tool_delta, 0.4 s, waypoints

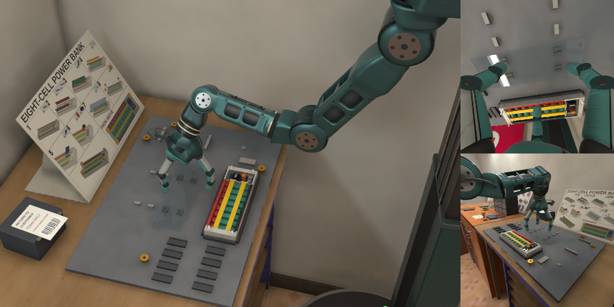R -116 1189 1175, 1 100 0, 82 -1 57, 114, tips 0 -65 152, 57 33 153, -56 33 153. Base. Camera 1267, 0 68 73, 100 0 0

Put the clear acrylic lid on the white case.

R511456501501500479510t500495499i504503499m496503499 B500500500
